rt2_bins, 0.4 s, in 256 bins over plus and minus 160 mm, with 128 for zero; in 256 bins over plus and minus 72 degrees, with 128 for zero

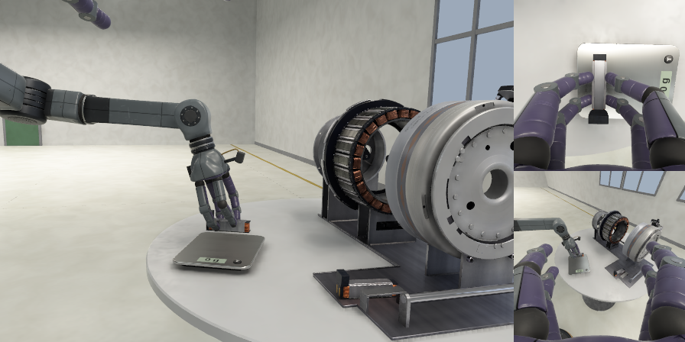R 471 -78 472, 62 73 -29, 78 -62 10, 151, tips 22 -87 176, 22 87 176, -22 87 176, -22 -87 176. L 630 383 65, 28 -13 -95, -41 -91 0, 17, tips 22 17 174, 22 -19 174, -22 -19 174, -22 18 174. Camera 463 -589 336, 24 96 -15, 97 -24 1

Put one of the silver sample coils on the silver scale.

0 128 128 128 128 128 128 0 128 128 128 128 128 128 128 128 128 128 128 128 129 127 113 128 128 128 251 128 128 128 128 128 128 128 128 128 128 128 128
